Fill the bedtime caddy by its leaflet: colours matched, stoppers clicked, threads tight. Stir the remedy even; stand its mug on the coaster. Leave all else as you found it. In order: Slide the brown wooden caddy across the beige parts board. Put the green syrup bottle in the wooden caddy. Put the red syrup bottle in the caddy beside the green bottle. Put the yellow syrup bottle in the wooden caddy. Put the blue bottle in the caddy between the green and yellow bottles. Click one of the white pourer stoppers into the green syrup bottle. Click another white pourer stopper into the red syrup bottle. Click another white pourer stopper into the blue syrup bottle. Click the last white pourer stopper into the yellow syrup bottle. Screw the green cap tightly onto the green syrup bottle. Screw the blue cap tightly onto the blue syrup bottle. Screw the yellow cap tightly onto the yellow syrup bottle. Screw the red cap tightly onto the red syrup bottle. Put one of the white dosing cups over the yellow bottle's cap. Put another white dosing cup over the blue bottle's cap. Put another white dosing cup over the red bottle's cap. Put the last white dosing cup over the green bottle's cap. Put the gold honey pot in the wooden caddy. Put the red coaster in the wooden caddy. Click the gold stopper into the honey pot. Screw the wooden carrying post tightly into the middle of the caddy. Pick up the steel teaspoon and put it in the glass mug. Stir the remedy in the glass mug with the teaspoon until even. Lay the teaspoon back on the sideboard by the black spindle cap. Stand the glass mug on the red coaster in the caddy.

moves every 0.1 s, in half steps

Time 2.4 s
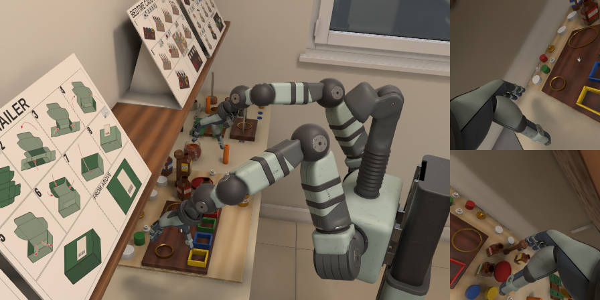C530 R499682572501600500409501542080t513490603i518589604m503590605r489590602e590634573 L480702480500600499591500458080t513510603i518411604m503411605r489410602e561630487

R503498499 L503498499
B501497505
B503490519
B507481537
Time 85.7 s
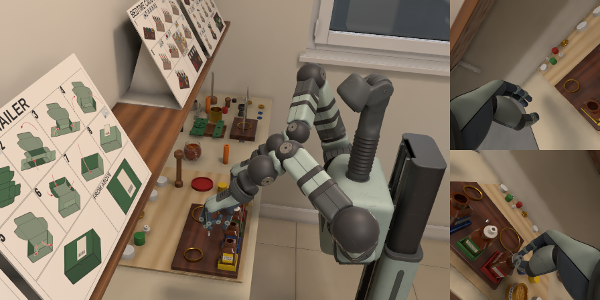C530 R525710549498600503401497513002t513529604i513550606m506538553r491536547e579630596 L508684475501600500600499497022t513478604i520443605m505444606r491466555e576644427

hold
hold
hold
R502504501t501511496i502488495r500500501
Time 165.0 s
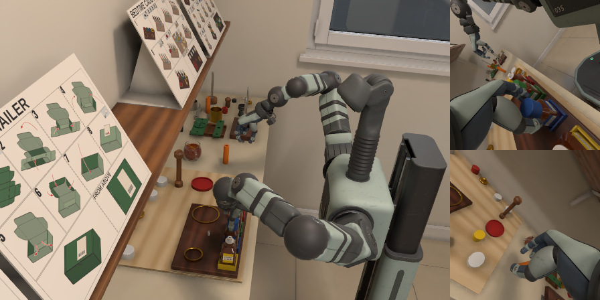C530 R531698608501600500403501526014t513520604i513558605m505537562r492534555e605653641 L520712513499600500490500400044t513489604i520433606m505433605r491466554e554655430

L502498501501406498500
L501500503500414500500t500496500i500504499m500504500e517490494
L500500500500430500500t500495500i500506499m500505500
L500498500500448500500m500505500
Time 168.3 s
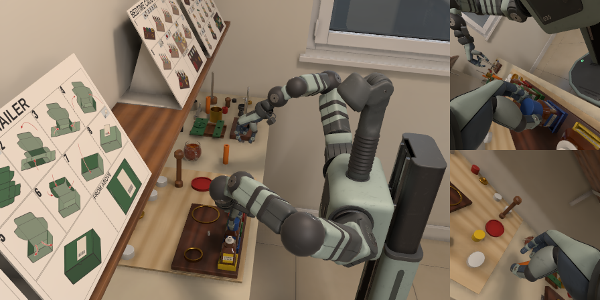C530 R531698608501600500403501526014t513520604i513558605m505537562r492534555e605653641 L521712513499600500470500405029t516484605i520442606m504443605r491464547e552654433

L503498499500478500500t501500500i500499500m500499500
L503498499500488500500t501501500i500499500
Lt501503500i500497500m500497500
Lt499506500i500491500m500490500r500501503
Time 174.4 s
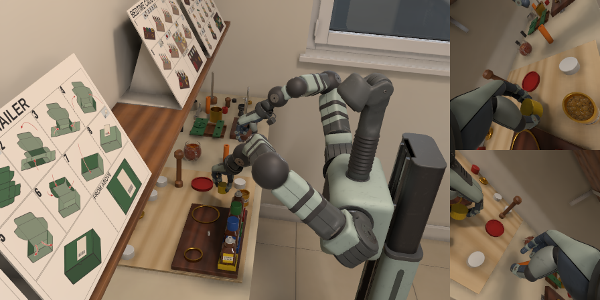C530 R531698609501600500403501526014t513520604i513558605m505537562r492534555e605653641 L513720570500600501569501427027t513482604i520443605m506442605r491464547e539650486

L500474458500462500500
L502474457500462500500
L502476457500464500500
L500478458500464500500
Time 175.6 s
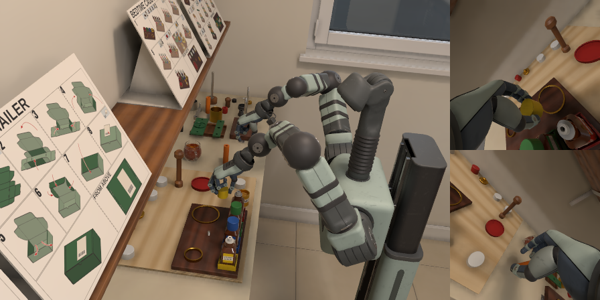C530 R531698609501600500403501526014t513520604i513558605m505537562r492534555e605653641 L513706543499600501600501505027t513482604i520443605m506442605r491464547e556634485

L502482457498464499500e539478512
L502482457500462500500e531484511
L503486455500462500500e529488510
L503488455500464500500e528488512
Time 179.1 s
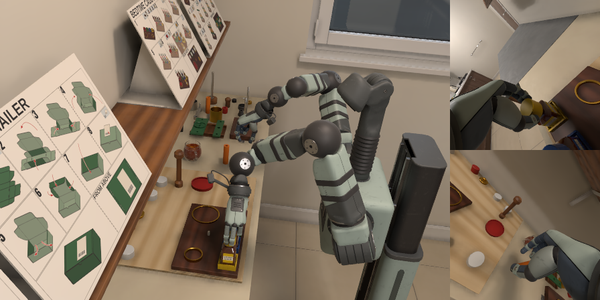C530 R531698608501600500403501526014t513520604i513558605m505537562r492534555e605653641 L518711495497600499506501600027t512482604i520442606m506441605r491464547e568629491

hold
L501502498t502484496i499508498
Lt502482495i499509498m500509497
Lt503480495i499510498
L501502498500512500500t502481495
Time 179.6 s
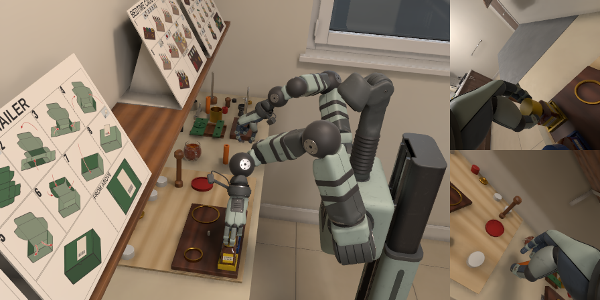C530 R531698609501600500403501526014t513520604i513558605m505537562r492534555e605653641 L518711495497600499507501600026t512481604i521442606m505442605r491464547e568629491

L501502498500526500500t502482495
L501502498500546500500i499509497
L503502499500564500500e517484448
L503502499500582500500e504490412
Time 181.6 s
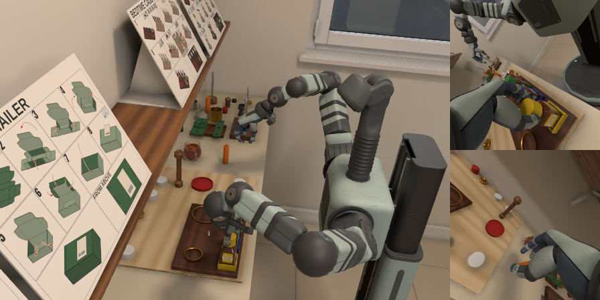C530 R531698608501600500403501526014t513520604i513558605m505537562r492534555e605653641 L518711495501600500461500408026t513481604i521443605m505442605r491464547e557659425

L503502499498598499500
L503502499498584499500
L503502499498566499500t500487497i498506499m500506498
L502500497497546501500t500496499i499502499m500502499
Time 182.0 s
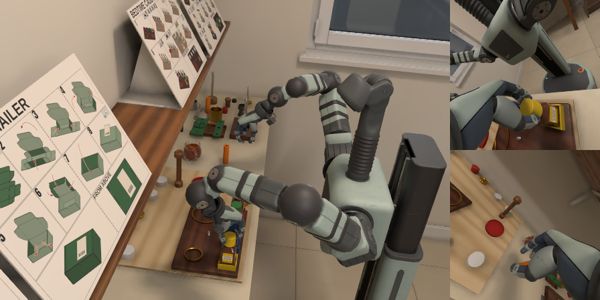C530 R531698608501600500403501526014t513520604i513558605m505537562r492534555e605653641 L518711495501600499417500444027t513482604i521443605m505442605r491464547e551645446

L502502497497528501500t500501500i501500500m500499500
L504502498500514500500i501499500
L504500498500502500500m500499500
L502500497500488500500t500500499i500498500m500499500e505502484
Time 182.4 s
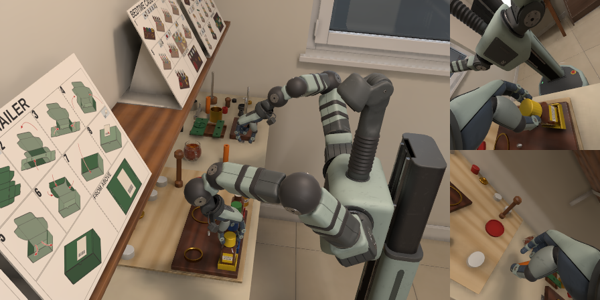C530 R531698608501600500403501526014t513520604i513558605m505537562r492534555e605653641 L518711495501600499414500449030t513484604i522441605m505440605r491464547e552642451

L501498498499476502500t500502500i500497500m500497500
L503498499501456503500t500506500i500492500m500492500r500501502
L503498499503444502500t500505500i499493500m500493500r500502505
L501498498503460502500t500503500m500496500r501502505
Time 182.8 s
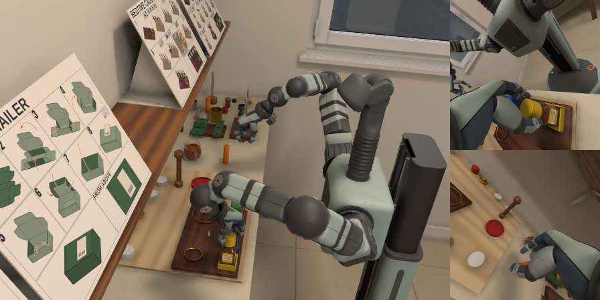C530 R531698608501600500403501526014t513520604i513558605m505537562r492534555e605653641 L518711495500600500433500425042t513488604i521434605m505433605r491466550e554648439

L501498498502484501500i499498500r500501505
Li499499500r500500504
hold
hold
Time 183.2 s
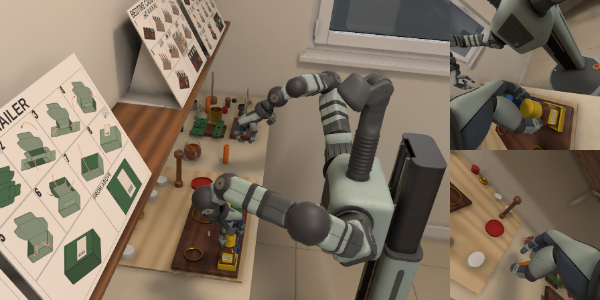C530 R531698608501600500403501526014t513520604i513558605m505537562r492534555e605653641 L518711495500600500436500423043t513489604i520433605m505433605r491466555e554649436

hold
L503500499500458500500
L502498501500414500500
L504498498502398501500e542566414
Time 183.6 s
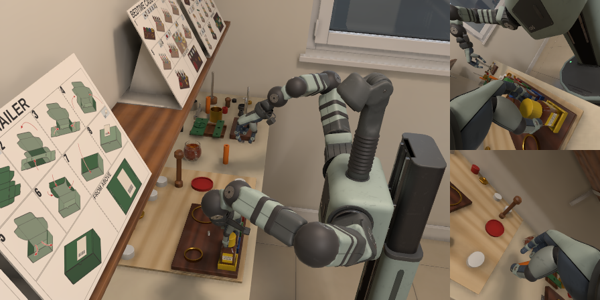C530 R531698608501600500403501526014t513520604i513558605m505537562r492534555e605653641 L518711495499600500472499404043t513489604i520433605m505433605r491466555e558655427

L503498499502398501500
L502498501501396498500
L501498503501394498500
L501498503502394501500e519498492
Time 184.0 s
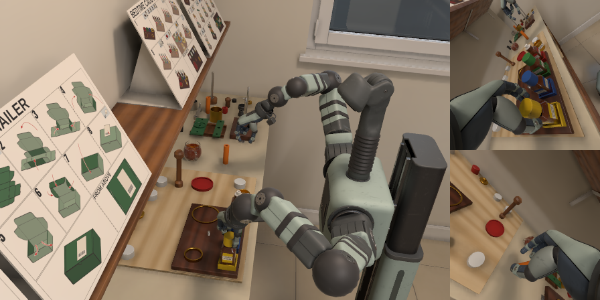C530 R531698608501600500403501526014t513520604i513558605m505537562r492534555e605653641 L518711494499600500548500412043t513489604i520433605m505433605r491466555e567663416

L500498500502396501500e500482512
L500498500501398498500
L500500500501396498500
L502498501500394500500
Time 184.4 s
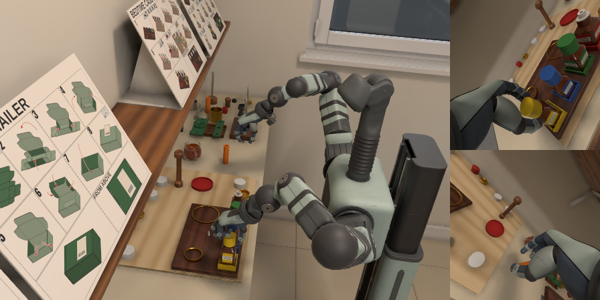C530 R531698608501600500403501526014t513520604i513558605m505537562r492534555e605653641 L517711494499600500596501471043t513489604i520433605m505433605r491466555e566653424

L502498501500394500500
L502498501502394501500
L500500500502394501500e498426648
L501500498500394500500e512442652
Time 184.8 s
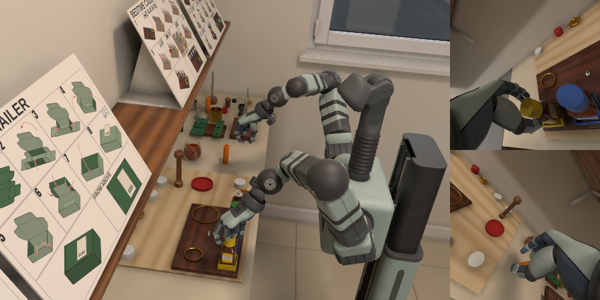C530 R531698608501600500403501526014t513520604i513558605m505537562r492534555e605653641 L517711495499600500588501547043t513489604i520433605m505433605r491466555e564633453

L501500498500394500500e516462645
L501498498500394500500e511482633
L502498497500396500500e505498620
L502500497502396501500e498510608
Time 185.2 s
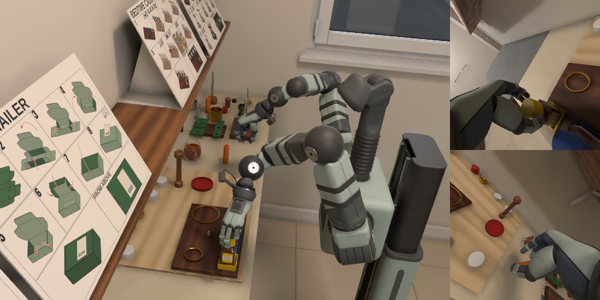C530 R531698609501600500403501526014t513520604i513558605m505537562r492534555e605653641 L518711495499600499528501596043t513489604i520433605m505433605r491466555e567628482

L502502497502398501500e487522592
L502500497501398498500e476530579
L504500498501402498500t500498500i500501500m500501500e471534564
L504500498500418500500t500495500i500505500m500504500e474530547
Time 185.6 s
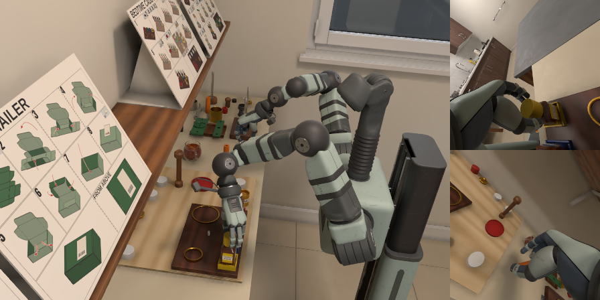C530 R531698609501600500403501526014t513520604i513558605m505537562r492534555e605653641 L518711495499600500455500589042t513488604i520433605m505433605r491466555e563633499

L504500498500434500500t500495500m500505500
L504498498501456498500t500495500i500505500m500505500
L504500498501474498500t500496500i500505500m500504500e493510512
L502500497500488500500t500496500i500504500m500504500
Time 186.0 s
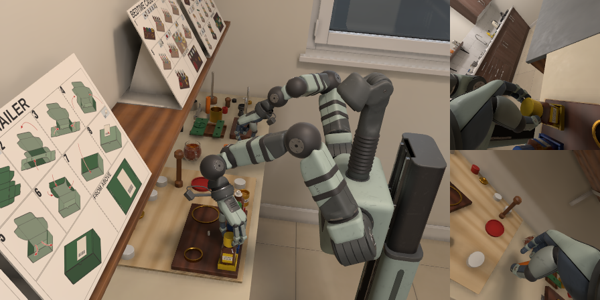C530 R531698608501600500403501526014t513520604i513558605m505537562r492534555e605653641 L518711495500600500431500572031t512483604i520440605m505439605r491466555e560637503

Lt500501500i500504500m500504500
Lt500502500i500499500m500504500
Li500499500m500504500
Lm500502500
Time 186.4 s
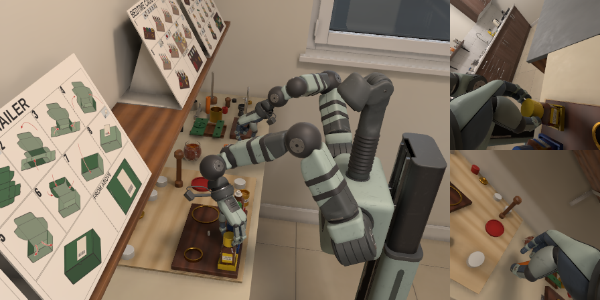C530 R531698608501600500403501526014t513520604i513558605m505537562r492534555e605653641 L518711495499600499430500572031t512486605i520440605m505443605r491466555e560637503

Lt501492499i500504499
Lt501487498i499506499m500502499r500500497
Lt501491499i499504500
L503500499t501491499i499504500m500505499
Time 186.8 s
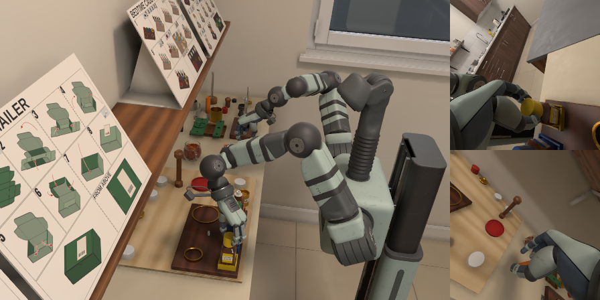C530 R531698609501600500403501526014t513520604i513558605m505537562r492534555e605653641 L518711495499600499431500572028t512483604i520442605m505443605r491466553e560637503

L503500499500506500500t501490498i500506499m500506498r500500498
L501500498500516500500t501488498r500500498
L502502497500536500500r500500498
L502504497500556500500r500500498
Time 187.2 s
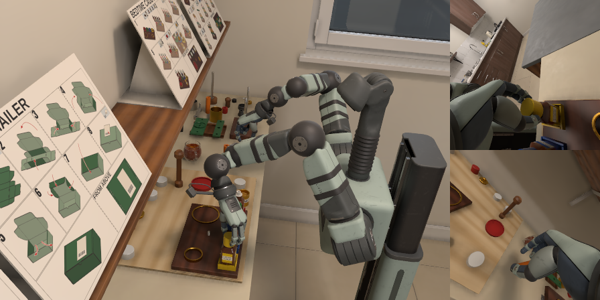C530 R531698609501600500403501526014t513520604i513558605m505537562r492534555e605653641 L518711495500600499446501584027t513483605i520443605m505443605r491466550e562636503

L499504497500574500500r500499498
L499504497500590500500t500487497r500499498e527472455
L499502497500602500500t500485497i499506498m500506498r500499498
L497502498502604501500t501484496i499508498m500507497e528470426
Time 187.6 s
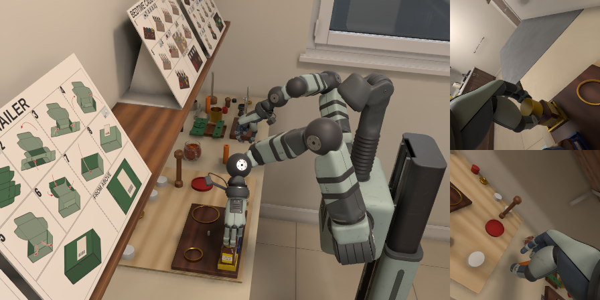C530 R531698608501600500403501526014t513520604i513558605m505537562r492534555e605653641 L517711495499600499511501599026t512482604i520443605m505443605r491465548e569629495

L498504499502604501500t501483496m500508497r500499499e511476404
L498504499502604501500e496488386
L498502499500604500500e487504371
L499502502500606500500e484520360
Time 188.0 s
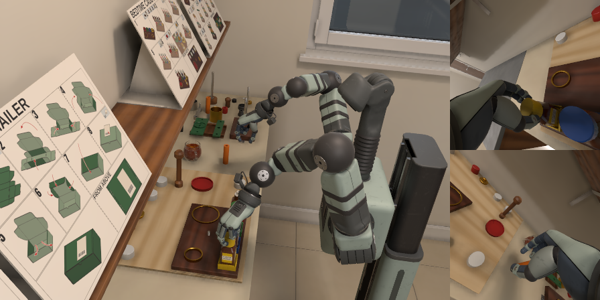C530 R531698608501600500403501526014t513520604i513558605m505537562r492534555e605653641 L517711495499600500578501563026t512482604i521443605m505443605r491464547e570627471

L499504502502606501500e483538353
L501502503502606501500e477566339
L502504501502606501500e473600335
L501504498499604502500
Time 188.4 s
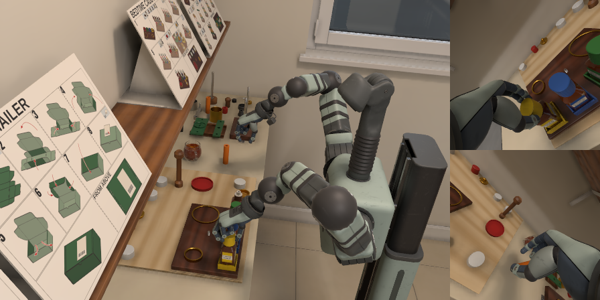C530 R531698608501600500403501526014t513520604i513558605m505537562r492534555e605653641 L517711495499600501599501489026t512482604i521443605m505443605r491464547e566640438

L501502498499604502500
L502502501500604500500
L502502501502604501500
L502502501502602501500
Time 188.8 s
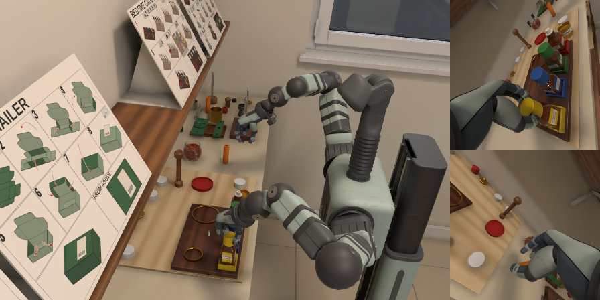C530 R531697608501600500403501526014t513520604i513558605m505537562r492534555e605653641 L517711495499600501563501422026t512482604i521443605m505443605r491464547e568660418

L502502501500604500500
L503502502500604500500
L504504500500604500500
L504504500500604500500
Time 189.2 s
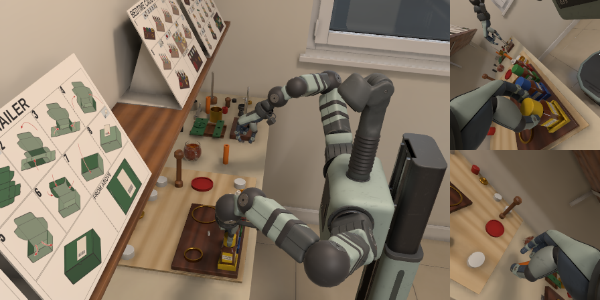C530 R531697608501600500403501526014t513520604i513558605m505537562r492534555e605653641 L517711495499600500490500400026t512482604i521443605m505443605r491464547e563661420

L504504500500604500500
L504504500499602497500
L504502500499592497500
L503502499498578499500
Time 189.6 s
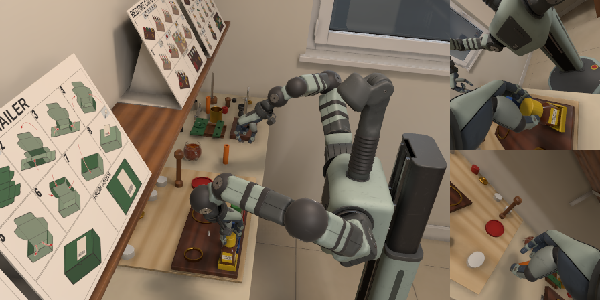C530 R531698608501600500403501526014t513520604i513558605m505537562r492534555e605653641 L518711496501600501427501431026t513482604i521443605m505443605r491464547e553648438

L504502498498558499500t500492499i499504499m500504499
L504502498498538499500t499500500i500501500m500501500
L504502498500520500500t500501500i500499500m500499500
L504502498500508500500
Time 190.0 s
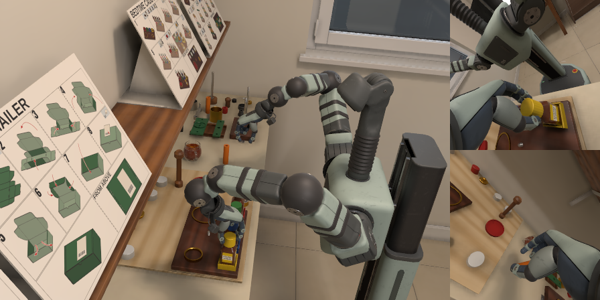C530 R531698608501600500403501526014t513520604i513558605m505537562r492534555e605653641 L518712496500600500413501452029t513485605i521442605m505443605r491464547e552642451

Lt500500499i500499500m500498500
Li500498500
Lt500504500i500495500m500495500
Lt500507500i500492500m500492500r500501504
Li499493500
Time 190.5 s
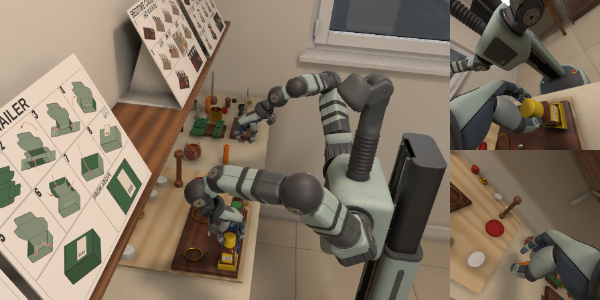C530 R531698608501600500403501526014t513520604i513558605m505537562r492534555e605653641 L518712496501600500412501452038t513488604i521437605m505437605r491464548e552642452

L501500498500494500500t500502500r500501504
L501500498500484500500t500498500m500498500r500501504
L501498498500468500500r500501504
L499498497499446502500
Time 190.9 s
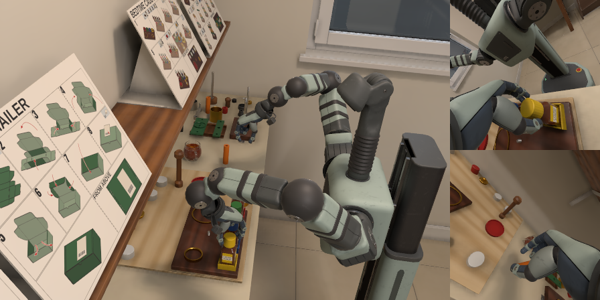C530 R531698608501600500403501526014t513520604i513558605m505537562r492534555e605653641 L518712496501600500419501441043t513489604i520433605m505433605r491466554e552644446

L499498497499428502500r500500502
L500498496502410501500
L501498498502398501500e541570401
L503496499500396500500
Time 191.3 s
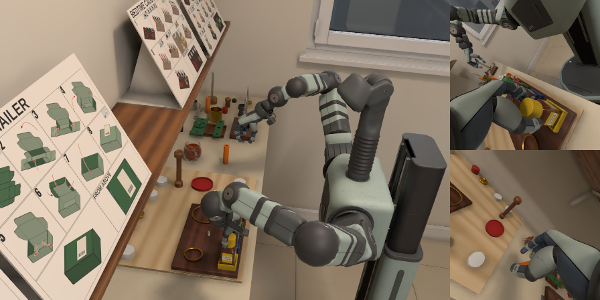C530 R531697608501600500403501526014t513520604i513558605m505537562r492534555e605653641 L518712495499600500471500404043t513488604i520433605m505433605r491466556e559657425

L502496501501396498500
L501498503501394498500
L499500502500394500500
L500498500500394500500e509492501
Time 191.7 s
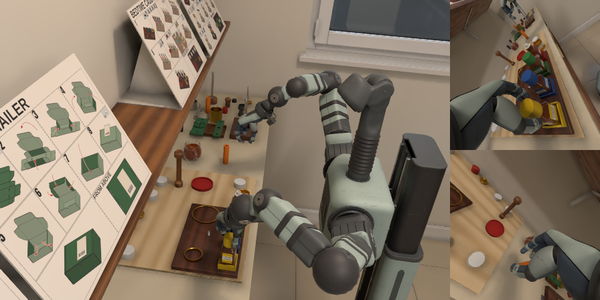C530 R531697608501600500403501526014t513520604i513558605m505537562r492534555e605653641 L517712495500600499548500412043t513488604i520433605m505433605r491466556e567662417

L502498501500396500500
L500500500500394500500e476442551
L502498501500394500500
L501500503501396498500
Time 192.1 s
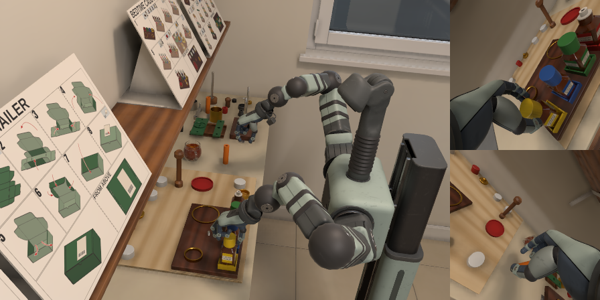C530 R531697608501600500403501526014t513520604i513558605m505537562r492534555e605653641 L517712495500600500596500472043t513488604i520433605m505433605r491466556e564650427

L500498500500394500500
L503498499500394500500e503412651
L503500499500394500500e516428656
L501500498500394500500e519450651
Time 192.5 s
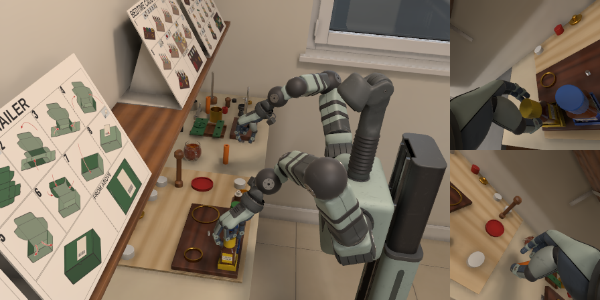C530 R531698608501600500403501526014t513520604i513558605m505537562r492534555e605653641 L517712495500600500587500549043t513488604i520433605m505433605r491466556e564631458

L501500498500394500500e511476637
L500498496499392502500e506494627
L502500497499394502500e499508614
L501500498500398500500e493518601
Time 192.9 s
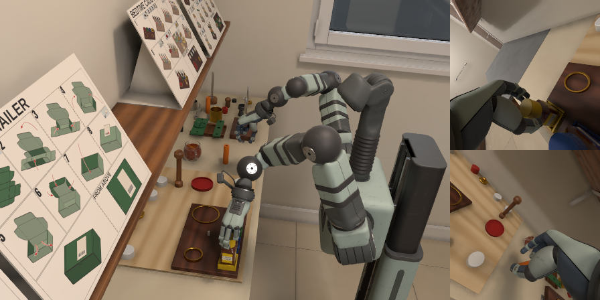C530 R531698609501600500403501526014t513520604i513558605m505537562r492534555e605653641 L517712495499600499526501597043t513488604i520433605m505433605r491466556e566629485

L501500498500408500500t500497500i500503500m500503500
L502498497500422500500t500495500i500505500m500505500e481526556
L505500496501440498500i500505500
L504500498500462500500t500496500i500505500m500505500e490514524
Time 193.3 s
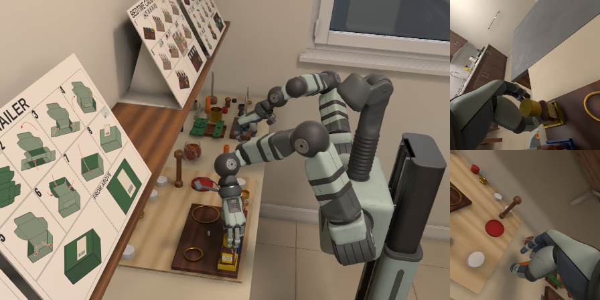C530 R531698608501600500403501526014t513520604i513558605m505537562r492534555e605653641 L517712495500600500467500594035t513485604i520437605m505437605r491466556e562634498

L504500498500480500500t500496500i500505500m500504500
L503498499500492500500i500505500m500504500
L501500498t500500501i500505500m500505500
Lt500497500i500501500m500501500
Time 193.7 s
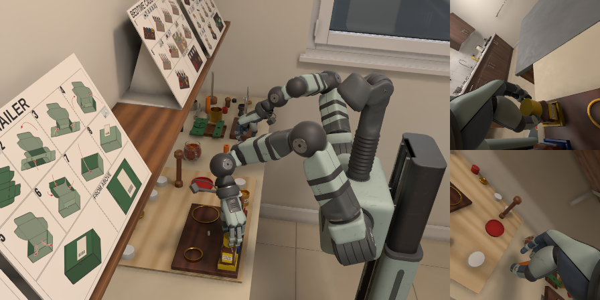C530 R531698608501600500403501526014t513520604i513558605m505537562r492534555e605653641 L517712495499600499458500591029t513483605i520442606m505441605r491466556e562635500

Lt501490498i499503499m500503499r500500498
Lt501483496i499506498m500505498
Lt501483496i499508498m500507497r500500497
Lt501483496i499510498m500509497
Lr500500498
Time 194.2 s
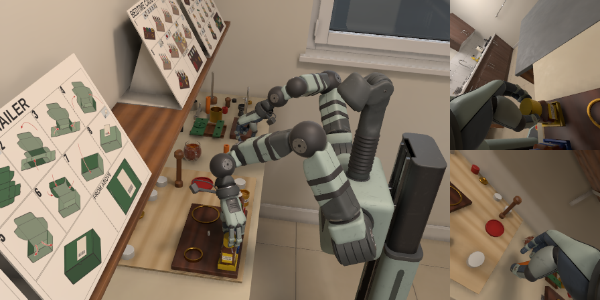C530 R531698608501600500403501526014t513520604i513558605m505537562r492534555e605653641 L517712495500600499458500591027t513481604i520442605m505441605r491466553e562635500

L501500498502506501500r500500498
L501500498502518501500r500500498
L501500498500534500500
L503502499500556500500r500499498
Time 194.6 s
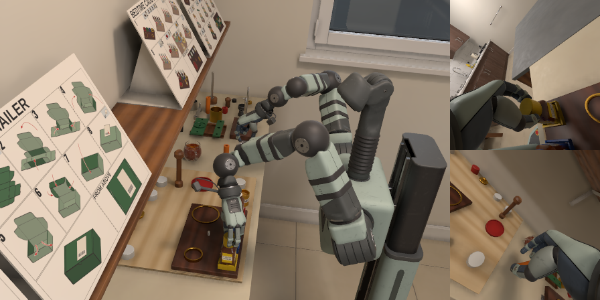C530 R531698608501600500403501526014t513520604i513558605m505537562r492534555e605653641 L517712495499600500471500596026t513481604i520442606m505441605r491466550e564633498

L503502499499574502500
L503502499501588503500e532472447
L501502498502596501500r500499498e518476420
L501502498500598500500e502486399
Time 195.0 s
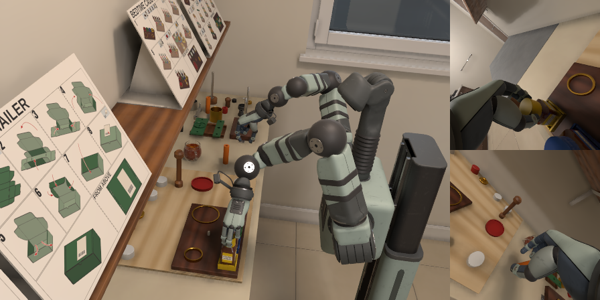C530 R531698608501600500403501526014t513520604i513558605m505537562r492534555e605653641 L517712495499600500542501591026t513481604i520442606m505441605r491464548e570626481

L503502499500598500500e492498385
L502502501500598500500e487510373
L503502499502598501500e483526364
L503502499502598501500e481548353
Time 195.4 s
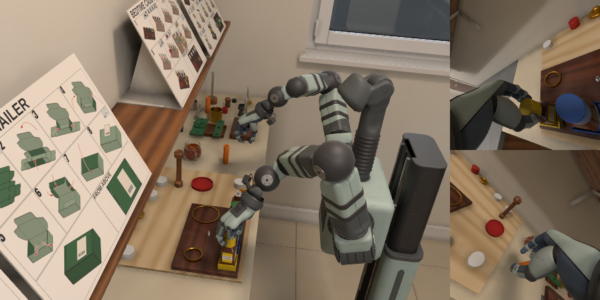C530 R531698608501600500403501526014t513520604i513558605m505537562r492534555e605653641 L517712495498600500588501547026t513481604i520442606m505441605r491464547e569629460

L503502499500598500500e478574347
L502502497500600500500e478602347
L502502497500598500500e488616360
L502502497500598500500
